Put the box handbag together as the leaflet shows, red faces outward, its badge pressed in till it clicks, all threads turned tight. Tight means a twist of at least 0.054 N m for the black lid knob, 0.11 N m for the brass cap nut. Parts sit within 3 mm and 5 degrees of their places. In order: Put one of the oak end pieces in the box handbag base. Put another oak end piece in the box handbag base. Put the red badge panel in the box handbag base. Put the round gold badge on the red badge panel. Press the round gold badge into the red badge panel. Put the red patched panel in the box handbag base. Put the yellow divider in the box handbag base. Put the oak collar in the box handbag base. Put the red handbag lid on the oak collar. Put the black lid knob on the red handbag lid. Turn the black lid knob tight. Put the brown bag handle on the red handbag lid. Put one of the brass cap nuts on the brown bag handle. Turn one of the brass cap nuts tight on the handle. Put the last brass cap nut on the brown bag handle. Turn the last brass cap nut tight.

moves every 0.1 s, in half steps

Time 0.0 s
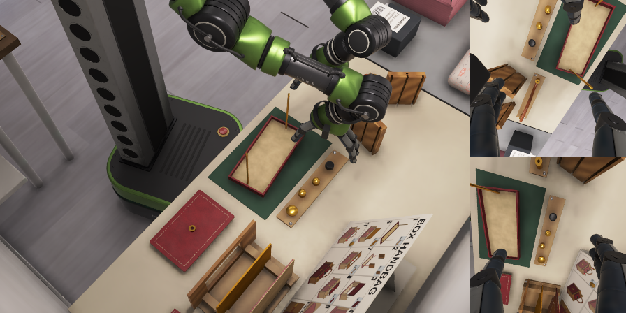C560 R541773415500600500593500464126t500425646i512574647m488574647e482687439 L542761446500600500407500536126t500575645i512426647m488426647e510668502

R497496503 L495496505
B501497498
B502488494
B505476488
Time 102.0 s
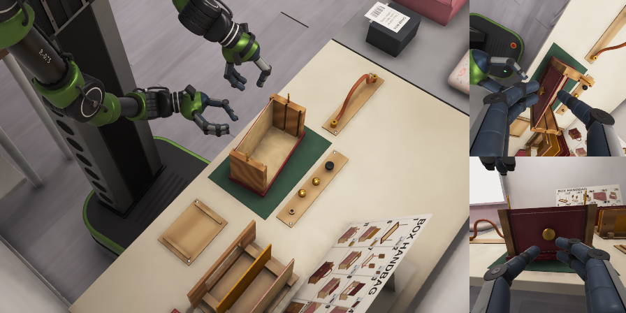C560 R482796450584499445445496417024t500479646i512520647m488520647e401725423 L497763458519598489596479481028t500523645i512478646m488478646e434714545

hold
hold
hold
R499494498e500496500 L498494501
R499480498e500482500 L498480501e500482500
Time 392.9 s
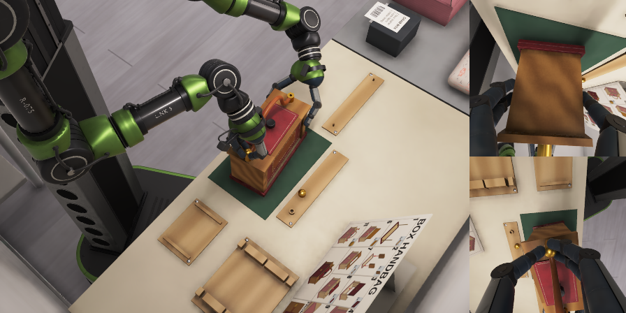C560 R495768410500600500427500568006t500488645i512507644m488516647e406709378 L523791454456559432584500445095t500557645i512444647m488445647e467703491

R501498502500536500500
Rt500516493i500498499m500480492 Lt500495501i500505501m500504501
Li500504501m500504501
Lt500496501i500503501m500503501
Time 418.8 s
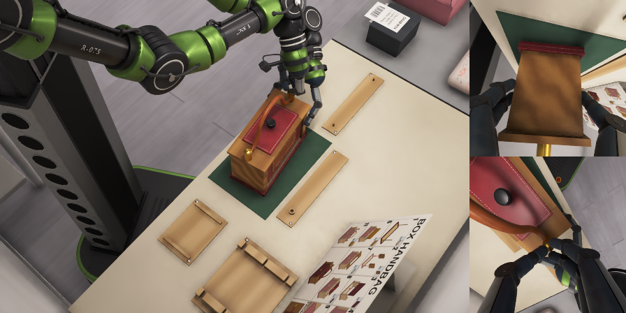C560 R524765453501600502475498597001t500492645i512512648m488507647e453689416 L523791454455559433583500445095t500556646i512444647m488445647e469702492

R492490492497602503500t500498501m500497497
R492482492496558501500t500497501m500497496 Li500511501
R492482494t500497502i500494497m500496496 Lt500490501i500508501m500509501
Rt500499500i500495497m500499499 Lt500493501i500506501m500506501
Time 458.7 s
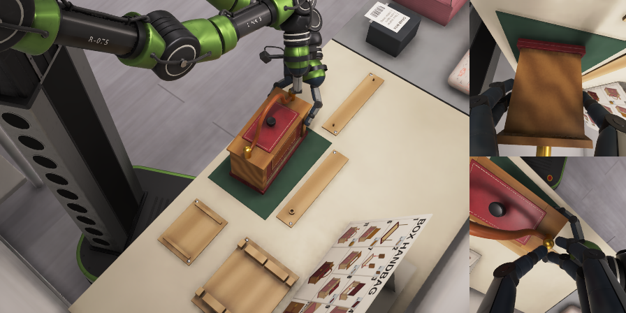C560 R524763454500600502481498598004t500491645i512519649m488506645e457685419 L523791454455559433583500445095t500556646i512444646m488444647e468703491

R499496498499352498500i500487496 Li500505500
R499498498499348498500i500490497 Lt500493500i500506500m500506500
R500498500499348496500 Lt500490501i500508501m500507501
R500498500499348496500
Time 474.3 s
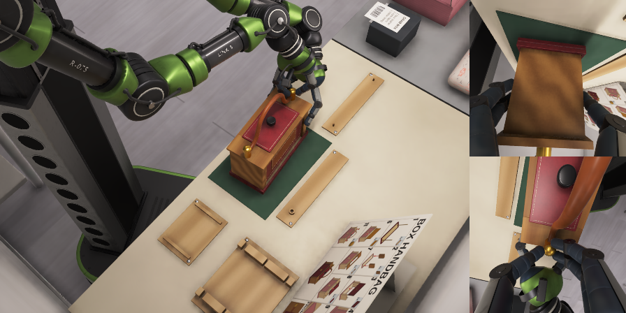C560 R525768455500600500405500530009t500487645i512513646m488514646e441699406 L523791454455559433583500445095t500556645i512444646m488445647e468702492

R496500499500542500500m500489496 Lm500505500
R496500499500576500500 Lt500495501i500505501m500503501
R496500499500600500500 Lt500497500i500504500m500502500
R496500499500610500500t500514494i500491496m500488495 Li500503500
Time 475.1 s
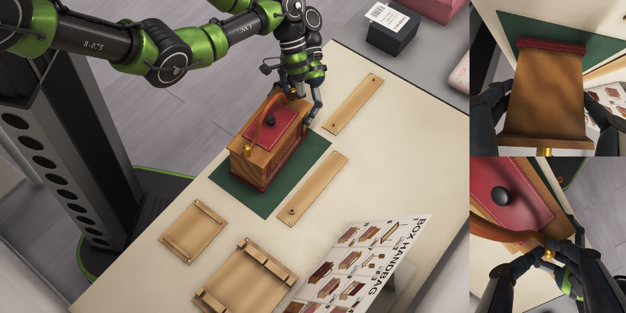C560 R524769454500600501471499596006t500487644i512506643m488516647e455686418 L523791454455559433583500445096t500557645i512444646m488445647e469702492

R499496498498572501500i500500501m500482493
Lt500498500
R499496498500516500500i500503502m500481492 Lt500497500m500501500
Lt500495500i500505500m500503500
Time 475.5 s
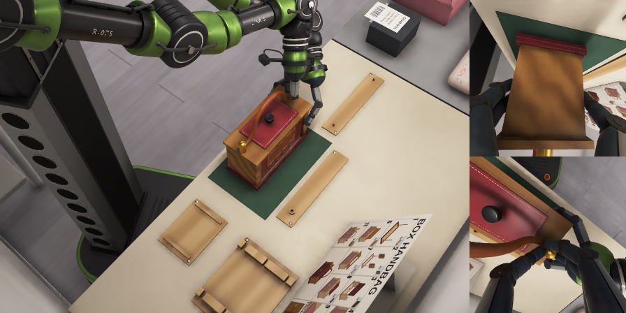C560 R524769455500600500501500600005t500489644i512505644m488517647e461679422 L523791454455558433583500445096t500557645i512444646m488446647e468702492

Lm500502500
Lt500496500i500504500
Lt500497501i500503501m500499501
Rt500511495i500501500m500481492 Lt500498501
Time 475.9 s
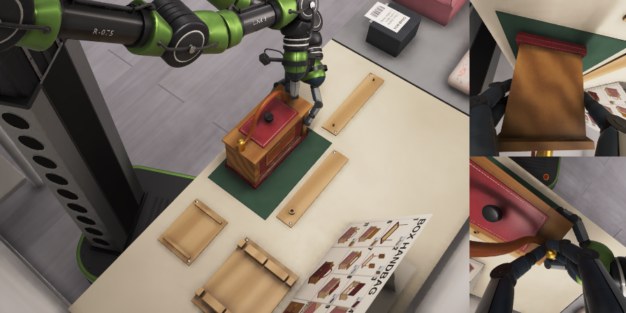C560 R524769455500600501502499600005t500489644i512506644m488517647e461679422 L523791454455559433583500445095t500557645i512444646m488446647e468702492

Rt500505498m500491497 Lt500499500i500501500m500500499
Rt500499500m500501500 Lt500500499i500500499m500501500
Rt500498500i500502500m500501500 Lt500501500i500498500m500499500
Rt500497500i500503501m500502500 Lt500502500i500497500m500497500
Rt500496500i500505501m500503500 Lt500504500i500496500m500495499
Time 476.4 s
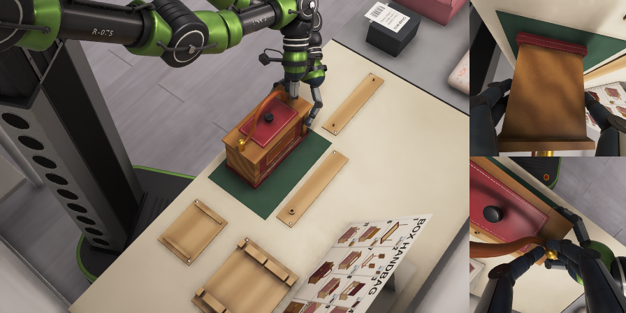C560 R524768454500600500503500600011t500486644i512507644m488521648e461679422 L523791454455559433583500445099t500559645i512441646m488445647e468702492

Rt500495500i500511501m500503499 Lt500509500i500492500m500489500
Rt500495501i500514502 Lt500507500i500494500
Rt500496501i500514502m500500499 Lm500494500
Rt500497501i500506501m500498500 Lt500500501
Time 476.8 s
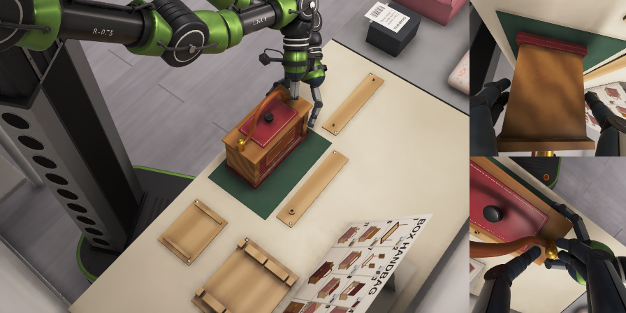C560 R524769454500600500503500600024t500481645i512521646m488523647e462679422 L523791454455558433583500445115t500567645i512435646m488435647e468702492

Rt500498501i500500501m500497500
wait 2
Ri500499500 L498496499
R497496497 L498496501
R497484497 L504490507
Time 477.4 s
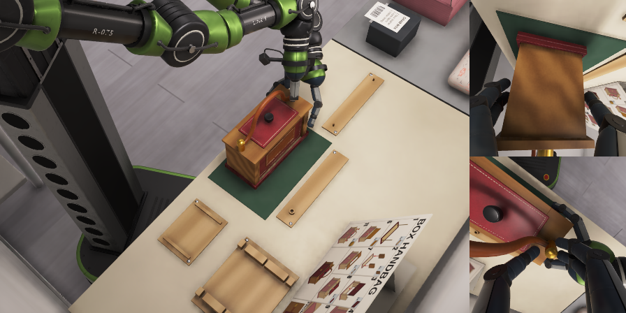C560 R524768455500600500503500600024t500479645i512520647m488521647e461679422 L523791454455559433583500445114t500566646i512435646m488435647e468703492

R497466497 L509482518
R510448499501500496500m500498500 L519472530
R528432505504500491500 L523466539
R554424508506498484500m500499500 L525480553509500493500
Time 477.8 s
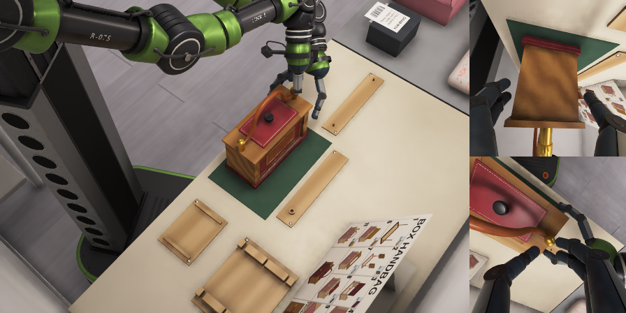C560 R527760455503600501503498600023t500479645i512520647m488519647e459682420 L527787459455559433583500445114t500566646i512435646m488435647e469702493

R578418511510496476500m500501500 L524504570519500486500
R591420514511496472500m500501500 L523526583527498478500
R593422513510498470500 L520538588530498475500
R582432512509498475500 L518538578529498477500
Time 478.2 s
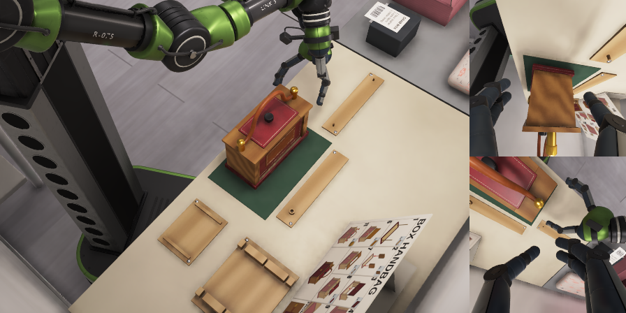C560 R542747457518598507500493600024t500479645i512520647m488520647e462680420 L531792473463572441584498445114t500566646i512435646m488435647e468702496

R565444509507498479500 L513532563524500483500
R541462505504498486500 L507520542517500487500
hold
hold
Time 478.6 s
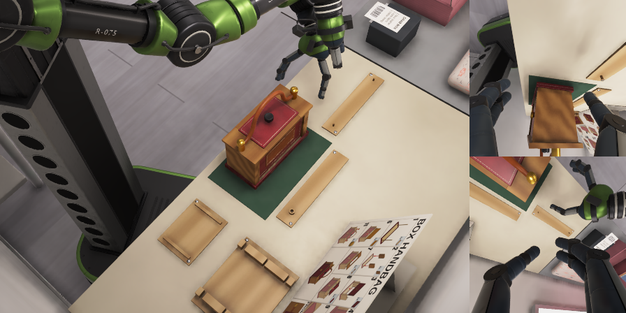C560 R549742459524596510498490600024t500479645i512520647m488520647e465677420 L533795480468579448584498445114t500566646i512435646m488435647e467702497

R499496498501500498500
hold
hold
hold
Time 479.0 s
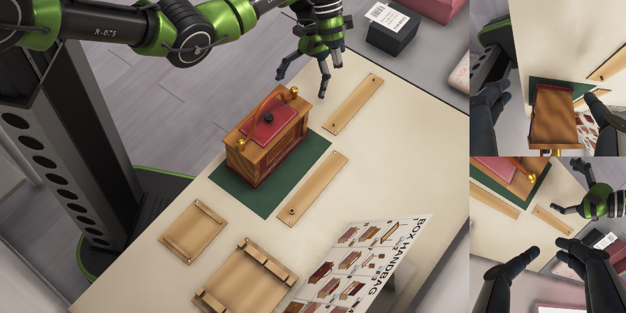C560 R550742459525596510498490599024t500479645i512520647m488520647e465678420 L533795480469580448584497445114t500566646i512435646m488435647e467703497

hold
hold
hold
hold
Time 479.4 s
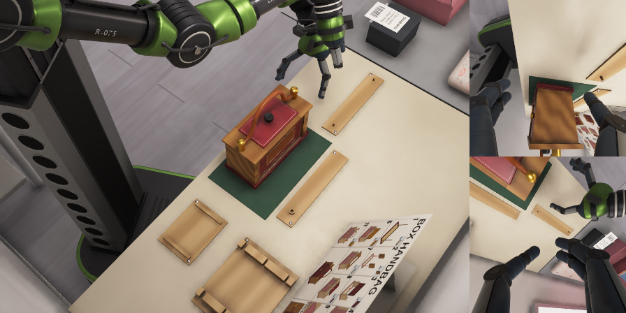C560 R550742459525596510498490599024t500479645i512520647m488520647e465678420 L533795480469580448584498445114t500566646i512435646m488435647e467703497

L498498499
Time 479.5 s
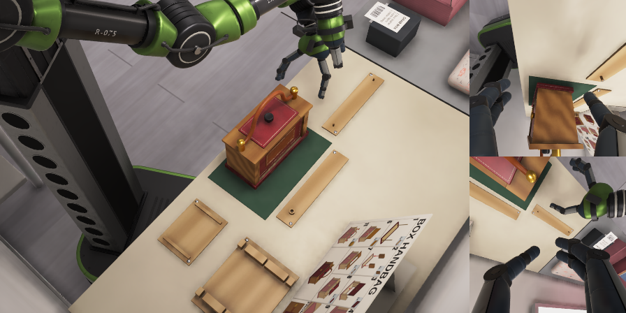C560 R550742459525596510498490599024t500479645i512520647m488520647e465678420 L533795480469580448584497445114t500566646i512435646m488435647e467703497

done
